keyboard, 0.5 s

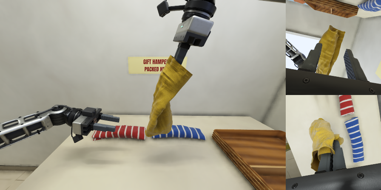R 97 27 307, -25 95 18, 7 -17 98, 2. L -109 230 305, 98 17 -3, 3 0 100, 45. Base. Head 0 20. Camera 447, 0 34 94, 100 0 0

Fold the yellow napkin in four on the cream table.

R> a2 f2 s2 q10 x2
